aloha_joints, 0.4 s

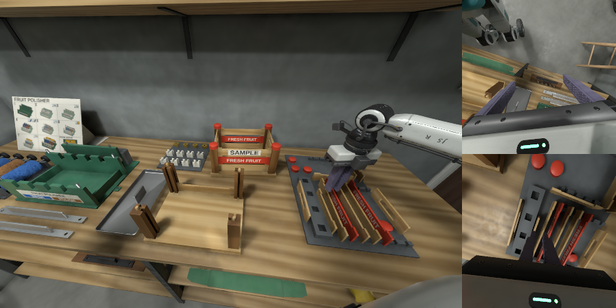R joints 112 88 -112 104 -89 89 31, 374 -490 107, 0 0 -100, -27 -96 0, 19. L joints 148 68 -125 104 114 -105 33, 381 381 297, 0 0 -100, 0 100 0, 128. Torso joints 343. Base. Camera 152 -29 527, 75 -27 -60, -34 -94 0
[2.584, 1.188, -2.182, 1.821, 1.988, -1.825, 0.574, 1.00, 1.950, 1.542, -1.963, 1.812, -1.562, 1.551, 0.544, 0.15, 0.343, 0.000, 0.000, 0.000]

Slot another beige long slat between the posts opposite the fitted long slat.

[2.584, 1.187, -2.182, 1.821, 1.988, -1.825, 0.575, 1.00, 1.909, 1.648, -1.948, 1.730, -1.604, 1.535, 0.536, 0.15, 0.343, 0.000, 0.000, 0.000]
